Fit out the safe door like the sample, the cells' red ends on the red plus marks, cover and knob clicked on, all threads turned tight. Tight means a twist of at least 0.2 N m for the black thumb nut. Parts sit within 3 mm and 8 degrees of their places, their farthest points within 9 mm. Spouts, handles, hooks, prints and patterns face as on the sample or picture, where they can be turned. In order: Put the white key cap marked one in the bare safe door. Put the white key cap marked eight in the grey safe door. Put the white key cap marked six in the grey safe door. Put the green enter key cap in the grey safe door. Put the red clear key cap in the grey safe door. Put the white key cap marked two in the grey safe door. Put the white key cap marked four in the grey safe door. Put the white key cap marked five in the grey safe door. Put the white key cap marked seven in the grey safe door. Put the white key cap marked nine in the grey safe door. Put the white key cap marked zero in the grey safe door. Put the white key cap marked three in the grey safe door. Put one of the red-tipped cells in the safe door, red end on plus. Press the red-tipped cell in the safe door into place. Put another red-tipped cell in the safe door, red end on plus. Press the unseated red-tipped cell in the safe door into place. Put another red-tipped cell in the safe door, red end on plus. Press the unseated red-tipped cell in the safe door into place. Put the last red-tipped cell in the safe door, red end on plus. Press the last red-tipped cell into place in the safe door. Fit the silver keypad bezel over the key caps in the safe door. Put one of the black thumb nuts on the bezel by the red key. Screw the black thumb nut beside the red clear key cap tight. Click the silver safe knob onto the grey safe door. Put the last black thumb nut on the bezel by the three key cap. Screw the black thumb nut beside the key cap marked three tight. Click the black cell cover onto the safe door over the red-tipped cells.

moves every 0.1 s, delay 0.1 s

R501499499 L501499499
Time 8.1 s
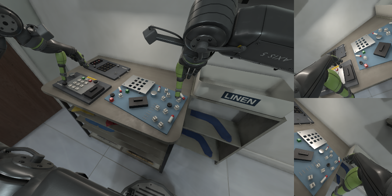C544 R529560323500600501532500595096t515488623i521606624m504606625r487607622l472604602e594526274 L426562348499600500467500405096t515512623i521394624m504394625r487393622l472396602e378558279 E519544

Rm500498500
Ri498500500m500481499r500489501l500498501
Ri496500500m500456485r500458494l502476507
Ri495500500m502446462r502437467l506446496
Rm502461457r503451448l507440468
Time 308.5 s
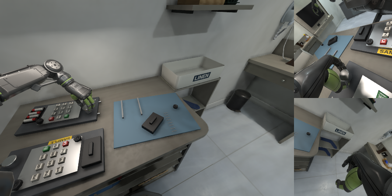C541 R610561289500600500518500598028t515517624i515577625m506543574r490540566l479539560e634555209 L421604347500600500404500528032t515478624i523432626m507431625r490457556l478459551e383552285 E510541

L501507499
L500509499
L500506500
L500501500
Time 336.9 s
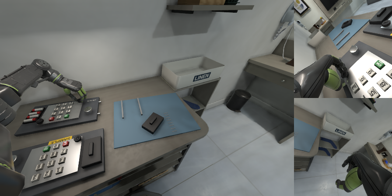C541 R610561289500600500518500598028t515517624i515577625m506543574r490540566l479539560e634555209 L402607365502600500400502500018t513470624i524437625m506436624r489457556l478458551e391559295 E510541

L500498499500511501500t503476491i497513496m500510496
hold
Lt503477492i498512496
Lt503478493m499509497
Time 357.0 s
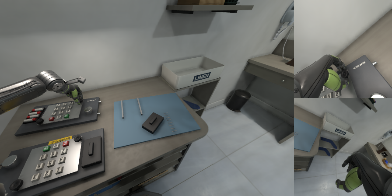C541 R610561289500600500518500598028t515517624i515577625m506543574r490540566l479539560e634555209 L402608365500600500539500408030t514475624i524431625m506430625r490460566l478461559e376558274 E510541

L499499501500446501500
L499499500499446500500e530497542
L500500500499445500500
L501500500499446500500
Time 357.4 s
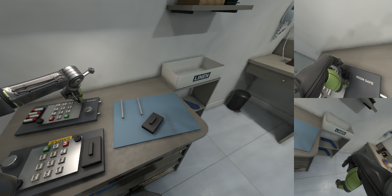C541 R610561289500600500518500598028t515517624i515577625m506543574r490540566l479539560e634555209 L401608365501600501593500462030t514475624i524431625m506430625r490460566l478461559e385557289 E510541

L501501499499455500500
Re500500501 L500500499499466500500e524498521
L500500498499480500500
L500498499
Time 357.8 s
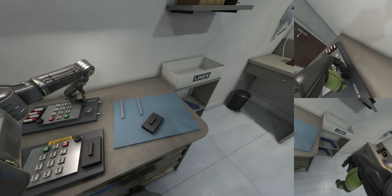C541 R610561289500600500518500598028t515517624i515577625m506543574r490540566l479539560e634555209 L401608365500600500596500528030t514475624i524431625m506430625r490460566l478461559e397558301 E510541

L500499499
hold
Lt501496500i500503500m500505500
L500499499500502500500
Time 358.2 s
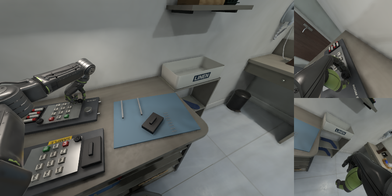C541 R610561289500600500518500598028t515517624i515577625m506543574r490540566l479539560e634555209 L402608365500600500594500534029t514475624i524431625m506431625r490460566l478461559e399557303 E510541

L500499500500504500500t500496500i500503500m500505500
L499499500500504500500t500501500i500503501m500503500
L499499499501503500500i500503501m501500500
L500499499501509500500t501494499i499501500m500503499
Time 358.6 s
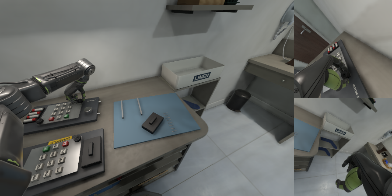C541 R610561289500600500518500598028t515517624i515577625m506543574r490540566l479539560e634555209 L401608365500600500596500529023t515474624i524435626m506435626r490460566l478461559e398557302 E510541

L500499500500519500500t502480494i499506497m500509496r500500498l501500499
L500499500500534500500t502474492i498510496m499512495r500500497l501500497
L499499499500546500500e470496469
L499499499500552500500t501476492i498511497m500512495r500500497l501500498
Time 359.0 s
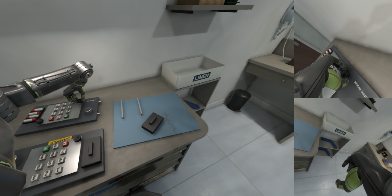C541 R610561289500600500518500598028t515517624i515577625m506543574r490540566l479539560e634555209 L401608365500600500600500492019t516471624i523436625m506436625r490460564l479460557e392557297 E510541

L499499499500553500500t502473490i499513496m500514494r500500497l500500498
L499499499500554499500t502469487i498515495m500515493r500500497l500500498
L500499500500554499500t502468486i498515494r500500497l500500498
L500499500500551500500t502469487m499515493r500500497l500499498
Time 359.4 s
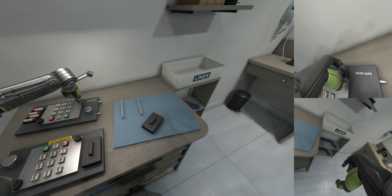C541 R610561289500600500518500598028t515517624i515577625m506543574r490540566l479539560e634555209 L401608365500600500565500424019t516470624i523436625m507437625r490460560l479460554e380557282 E510541

L501499500501549500500l500499498
L501499500501546499500t502470488i498515495r500499498l500499498
L501499500500542499500t501471488
L501499500500540500500t501473489i498514496m499514494l500499499
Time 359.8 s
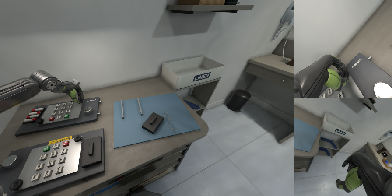C541 R610561289500600500518500598028t515517624i515577625m506543574r490540566l479539560e634555209 L401608365500600500500500400019t516470624i523435625m506437625r491459557l479459552e374558270 E510541

L501499499501540500500r499499499e501498504
L501499499501540500500t501474490i499513496m500513494
L501499500500541500500t501476491r499499499
L501499499500544500500i499512496m500512495r500498499
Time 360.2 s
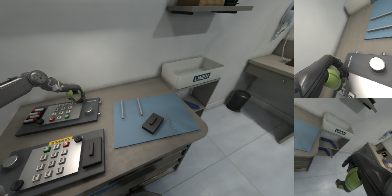C541 R610562289500600500518500598028t515517624i515577625m506543574r490540566l479539560e634556209 L401609365500600500444500417019t516470624i524435625m506437625r490458557l478458551e375559272 E510541

Re500501500 L501499499500547500500t500477492e519500535
L501499499500548500500t500478492i498511496m499512495
L501499499500547501500
L501499499500542500500i498510497
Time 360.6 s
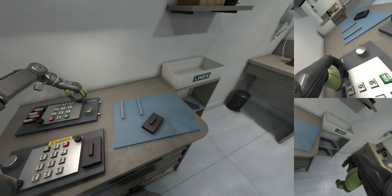C541 R610561289500600500518500598028t515517624i515577625m506543574r490540566l479539560e634556209 L402609365501600500404501471019t515470624i524436625m506436625r490457556l478458551e383559286 E510541

L500499499500536500500t502475490i498512496m500513494
L500498499500524501500t502472489i498513496m499515494
L500498499500511501500t502470488i498514495m499515493
Lt503469487i498515495m499515493
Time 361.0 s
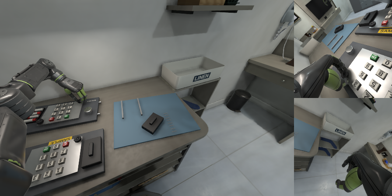C541 R610561289500600500518500598028t515517624i515577625m506543574r490540566l479539560e634556208 L402609365502600500401502515019t515470624i524436625m506437625r490457556l478458551e399560302 E510541

Li498514495
Lt502470487
hold
Lt502471488
L500497498
Lt502472489i498513496m500514494
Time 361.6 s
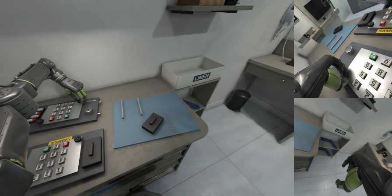C541 R610561289500600500518500598028t515517624i515577625m506543574r490540566l479539560e634556209 L402609365501600500401501516018t515470624i523436625m505437625r490457556l478458551e400560304 E510541

hold
Lt502474490i499512496m501513494
Lt501475490
Lt501482494i499508497m500509496
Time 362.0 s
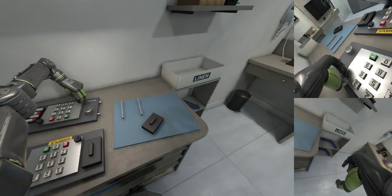C541 R610561289500600500518500598028t515517624i515577625m506543574r490540566l479539560e634556209 L402609365501600500401501516019t514470624i523436625m505437625r490457556l478458551e400560303 E510541

L500498498500499500500t500495499i499502500m499503499
L500498498500495500500t500501500i499498500m499499500
L500498498500487500500t500503500i500496500m499497500
L500499499500477500500t500503500i500496500m499496500e469498472
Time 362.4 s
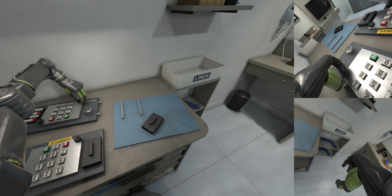C541 R610561289500600500518500598028t515517624i515577625m506543574r490540566l479539560e634556208 L402609365501600500401501513022t514472624i523435625m505435625r490457556l478458551e398560302 E510541

L500499499500466500500i500498500
L500499499500458500500t500502500m500498500r500501501l500500501
L500499498501453500500t501501500m501499500r500502503l500501504
L500498499501452500500t501501500r500503504l500501503
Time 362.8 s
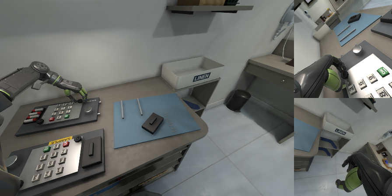C541 R610562289500600500518500598028t515517624i515577625m506543574r490540566l479539560e634556209 L402609365500600499406500467028t514475624i523432625m505431625r490457556l478458551e384559287 E510541

L501498499501454499500i501499500r500501506l501502505
L501499500501458499500r500500504l500500503
L501499500501460500500r500500504l500500502
L501499500500461500500l501501502
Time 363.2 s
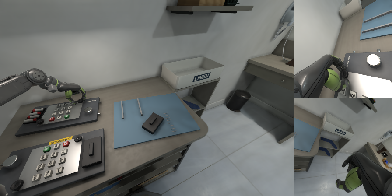C541 R610561289500600500518500598028t515517624i515577625m506543574r490540566l479539560e634556209 L401609365500600500447500415030t515476624i524431625m506431626r490459562l478460557e375559272 E510541

L501499500500460499500r500500502l501501502
L500500500500463500500r500500502
L500499501500468500500l500500501
L500499501501478500500
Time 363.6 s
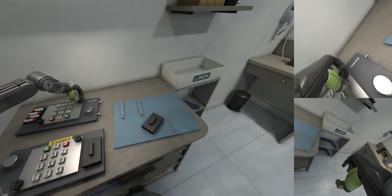C541 R610561289500600500518500598028t515517624i515577625m506543574r490540566l479539560e634556209 L401609365500600500501500400030t515476624i524431625m506431626r490459565l479461559e374558269 E510541

L500499501501489500500
L500499500500497500500
hold
hold
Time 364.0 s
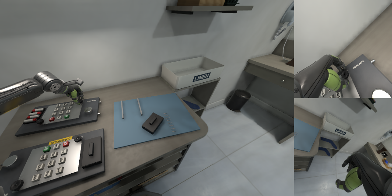C541 R610561289500600500518500598028t515517624i515577625m506543574r490540566l479539560e634556209 L401608365500600501521501402030t515476624i524431625m506431626r490460566l479461559e375559271 E510541

hold
hold
L501501500
hold
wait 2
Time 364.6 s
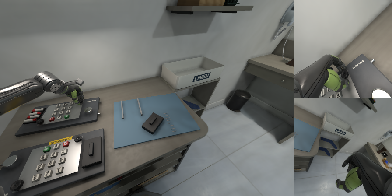C541 R610561289500600500518500598028t515517624i515577625m506543574r490540566l479539560e634556209 L401609365500600501521501402030t515476624i524431625m506431626r490460566l479461559e375559271 E510541

L500499500499502500500t500496500i500504500m501505499
Lm501505499
L501499501500502500500t500496500i500504500m500505500
L501499500500503500500t500497500i500499500m500499500
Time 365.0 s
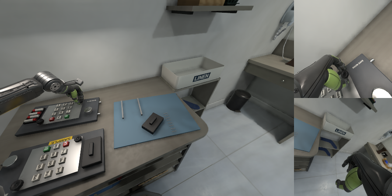C541 R610561289500600500518500598028t515517624i515577625m506543574r490540566l479539560e634556209 L401609365500600500519500402024t515472624i524433625m506434625r490460566l479461559e375559271 E510541

L501499500500510500500t501500500i499500500m500501500
L500499500500520500500t501488497i499506499m500506498r500500499l500500499
L500499499500530500500t503475491i498513496m499513494r500500497l501500497
L500499499500536500500t503468486i498517494m499516492
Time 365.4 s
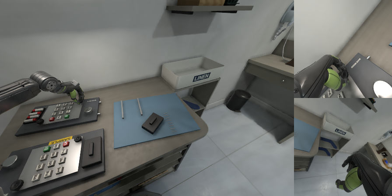C541 R610561289500600500518500598028t515517624i515577625m506543574r490540566l479539560e634556209 L402609365500600499498499400020t516470624i524435625m506435625r490460565l478461559e374559270 E510541

L500499500501539500500m500516493r500500497l501499497
L500498500501540500500t502470487m500516493r500500497
L501498500500542500500i497516495r500500497l500500498
L501499500500545500500r500500497l500500498
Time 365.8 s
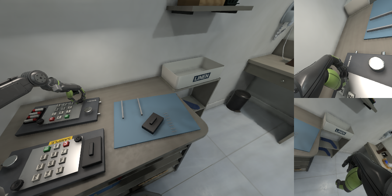C541 R610561289500600500518500598028t515517624i515577625m506543574r490540566l479539560e634556209 L402609365500600500444500417018t517468623i524436625m505436625r490460561l479460555e375559272 E510541

L501499500500549500500t501470487l500500498
L501499500500550500500r500499497l500499498e529502546
L501499500500549500500t500473489i498515495m501514494l500499498
L501499500500543500500
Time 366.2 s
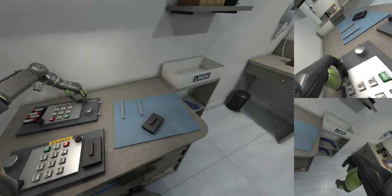C541 R610562289500600500518500598028t515517624i515577625m506543574r490540566l479539560e634556209 L402609365501600500403501474018t516469624i523436625m505436625r490459558l479460552e384562287 E510541

L501499500500534500500r499499499l500499499
L502498499500520501500t499474489i498514495
L502498499500508501500t499474490i498513496m499513495
Lt499474490m499512495r500499499
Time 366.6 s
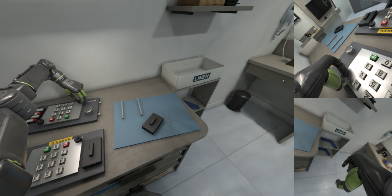C541 R610562289500600500518500598028t515517624i515577625m506543574r490540566l479539560e634556208 L402609365502600500401502515018t516470624i523436625m506437625r490458557l478458551e399561302 E510541

Li499512496
Lt499478492i499510497m500510496
L501499499500499501500t500491498i499504499m500504499
L501499499500497501500t500501500i499499500m500499500r500501500
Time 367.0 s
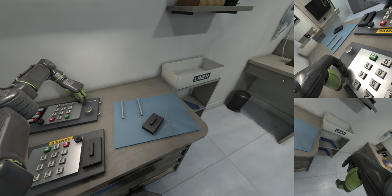C541 R610562289500600500518500598028t515517624i515577625m506543574r490540566l479539560e634556208 L402609365502600500401502515018t516470624i524437625m506437625r490457556l478458551e400561303 E510541

L500499499500489501500t500502500i499497500m500497500
L499499500500479501500t500503500i500495500m500495500
L499499499500466500500e461500462
L500499498500456500500i500499500m500498500
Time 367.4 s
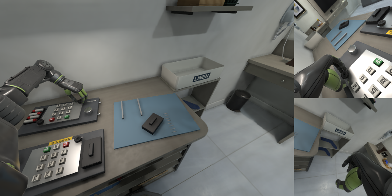C541 R610562289500600500518500598028t515517624i515577625m506543574r490540566l479539560e634556208 L402609365500600500400500493027t515474624i523433625m506433625r490458556l478458551e393562297 E510541

L500499497500451500500
L500499498501451500500t500501500i501500500r500501504l500501501
L500499499501453500500i500499500m501499500l501502505
L500499500501456500500i500499500r500501507l500501504
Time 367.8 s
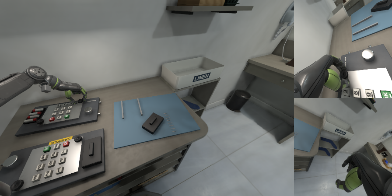C541 R610561289500600500518500598028t515517624i515577625m506543574r490540566l479539560e634556209 L402609365500600499429499430028t515475624i524432625m506432625r490459558l478459552e378560278 E510541

L501498500501459499500l500501503
L501499500500460499500r500500504l500500502
L501500500500461500500r500500502
L500499500500460500500r500500502l500500502
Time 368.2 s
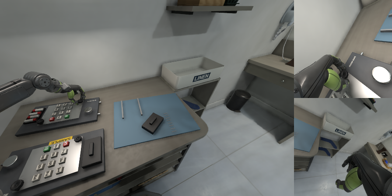C541 R610562289500600500518500598028t515517624i515577625m506543574r490540566l479539560e634556209 L402609365500600499482500402029t515475624i523431625m506431625r490460565l478460557e374559270 E510541

Re501500500 L500499501500462500500e503497508
L500499501500467500500l500500502
L500498501501478500500l501500501
L500499500500490500500
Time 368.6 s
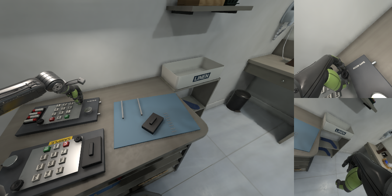C541 R610562289500600500518500598028t515517624i515577625m506543574r490540566l479539560e634556209 L401609365500600500532500405029t515475624i523431625m506431625r490460566l478460559e375559272 E510541

Ll501501501
hold
Lt500498500i500501500m500502500
Lt500496500i500504500m500505500
Lt500496500
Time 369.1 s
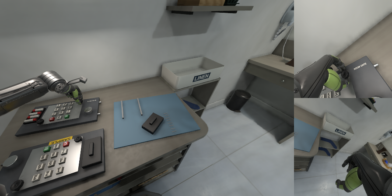C541 R610562289500600500518500598028t515517624i515577625m506543574r490540566l479539560e634556209 L401609365500600500537500407029t515475624i523431625m506431625r490460566l479461560e376559273 E510541

Lt499496500i500504500m500505500
Lt500499500i500501500m500501500
Lt501485496i499507498m499507497r500500498l500499498
Lt503471488i498514495m499514493r500500497l500500497
Lt504464483i498518493m499518491r500500497
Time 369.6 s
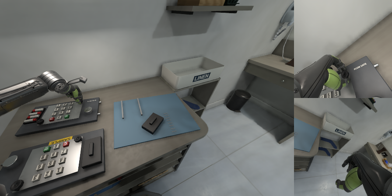C541 R610562289500600500518500598028t515517624i515577625m506543574r490540566l479539560e634556209 L401609365500600500537500407021t515471624i523434625m506435625r490460566l479461559e376559273 E510541

Lr500500497l501500497
L500500500500508500500t505465484i497519493m499518492r500500497
L501501500500520500500r500500497l501499498
L501501500500530500500r500500497l500500498
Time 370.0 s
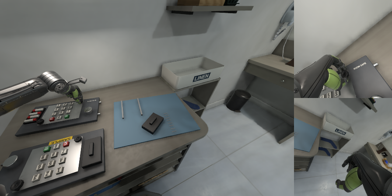C541 R610562289500600500518500598028t515517624i515577625m506543574r490540566l479539560e634556209 L401609365500600500532500405018t515469624i524435625m505436624r490460562l479461555e375559273 E510541

L501501500500536500500
L501501500500539500500m501516493r500499497l500500498
L501501500500540500500
L501501500500540500500
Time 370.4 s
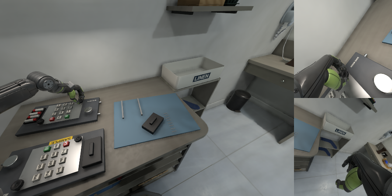C541 R610562289500600500518500598028t515517624i515577625m506543574r490540566l479539560e634556209 L401609365500600500483500401018t517469624i522435625m504438624r490460559l479460553e374559270 E510541

L502501499500541500500t502465483r499499499l500499499
L502501499499543500500e511501525
L502501499499546500500
L502501499499549500500t498466484i498521493r500499499l500499499
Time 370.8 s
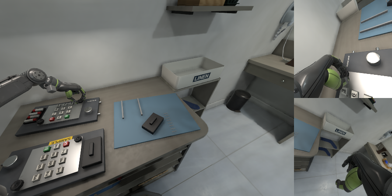C541 R610562289500600500518500598028t515517624i515577625m506543574r490540566l479539560e634556209 L401609366500600500430500428017t519469624i522434625m505438624r490459557l479459552e377560276 E510541

L503501498499547499500
L503501497499540500500t494467484i499521492m501513493r500498499
L503501496499529500500t492466484m501512494
L502500496499515501500
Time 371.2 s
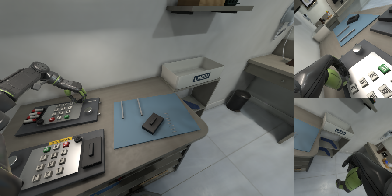C541 R610562289500600500518500598028t515517624i515577625m506543574r490540566l479539560e634556208 L401609366501600501401501485016t524468623i523434625m505440624r490458556l478458551e389561293 E510541

Lt490466484i497520493
hold
Lt489466484
Lt495480493i498512497m501507497
